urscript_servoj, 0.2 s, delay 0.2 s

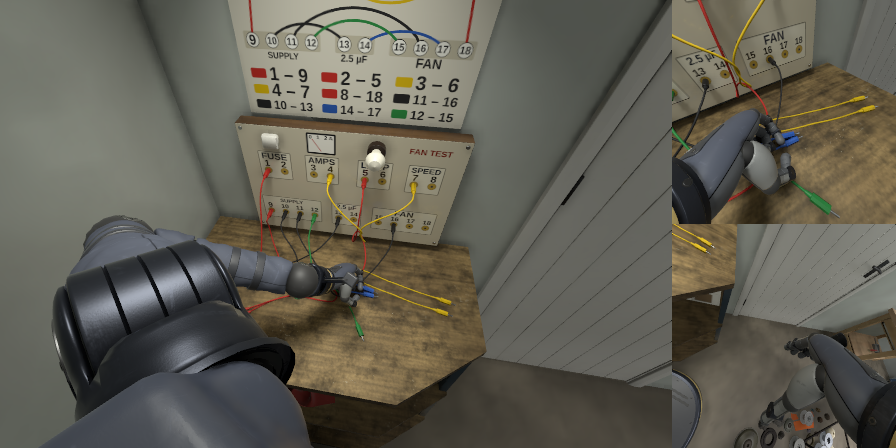R joints -9 4 -6 139 0 -101 1, 361 -193 160, -14 -6 -99, 98 10 -14, 96, tips 15 -12 123, 21 106 124, 4 106 125, -13 107 122, -28 104 102. L joints -15 64 -29 111 -2 -33 110, 415 331 44, 23 -41 -88, -87 -50 0, 7, tips 18 -31 106, 18 -62 108, 7 -43 74, -10 -41 66, -22 -39 60. Torso joints 815. Base. Head 49 46. Camera 103 61 728, 46 53 -72, 76 -65 0
servoj([-0.1614, 0.0672, -0.1067, 2.4274, 0.0012, -1.7571, 0.0100]) # right
rq_move(0) # right
set_thumb([0.015, -0.012, 0.123]) # right
set_index([0.021, 0.106, 0.124]) # right
set_middle([0.004, 0.106, 0.125]) # right
set_ring([-0.013, 0.107, 0.122]) # right
set_little([-0.028, 0.104, 0.102]) # right
servoj([-0.2654, 1.1178, -0.5083, 1.9423, -0.0415, -0.5684, 1.9149]) # left
rq_move(238) # left
set_thumb([0.018, -0.031, 0.106]) # left
set_index([0.018, -0.062, 0.108]) # left
set_middle([0.007, -0.043, 0.074]) # left
set_ring([-0.010, -0.041, 0.066]) # left
set_little([-0.022, -0.039, 0.060]) # left
set_torso([0.815])
set_base([0.000, 0.000, 0.0000])
set_head([0.8596, 0.7987])

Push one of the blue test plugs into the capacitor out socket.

servoj([-0.1623, 0.0674, -0.1062, 2.4279, 0.0016, -1.7563, 0.0099]) # right
servoj([-0.2553, 1.0544, -0.4809, 1.9141, -0.0521, -0.6471, 1.9444]) # left
rq_move(237) # left
set_thumb([0.018, -0.031, 0.107]) # left
set_index([0.018, -0.063, 0.108]) # left
set_head([0.8572, 0.7983])
